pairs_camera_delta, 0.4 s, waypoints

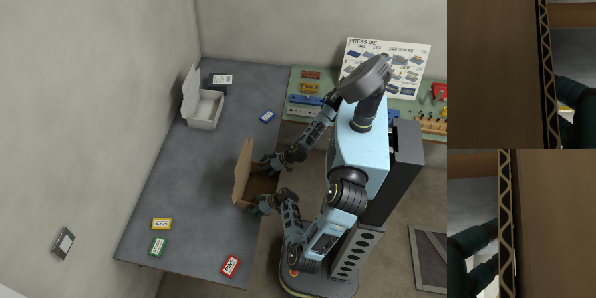R 186 92 1707, -67 34 66, -25 74 -63, 19, tips 19 -16 128, 19 19 130, -19 11 131, -19 -16 129. L 128 267 1589, -61 31 73, -29 77 -57, 4, tips 19 12 128, 19 -8 126, -19 -8 129, -19 12 129. Base. Camera 1462, -6 -61 -79

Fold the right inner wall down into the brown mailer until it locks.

R: position x=+0 y=-3 z=+2 rotation rx=-5.8 ry=-4.1 rz=-3.5 grip=-19 thumb thumb_x=+0 thumb_y=+11 thumb_z=-4 index index_x=+0 index_y=-24 index_z=-11 middle middle_x=+0 middle_y=-32 middle_z=-21 ring ring_x=+0 ring_y=+24 ring_z=-13 | L: position x=-1 y=+2 z=+0 rotation rx=+0.2 ry=-0.1 rz=+0.2 grip=-4 thumb thumb_x=+0 thumb_y=-10 thumb_z=-5 index index_x=+0 index_y=+8 index_z=-4 middle middle_x=+0 middle_y=+25 middle_z=-15 ring ring_x=+0 ring_y=-24 ring_z=-13 | base forward=+0 left=+0 turn_left=+0.0
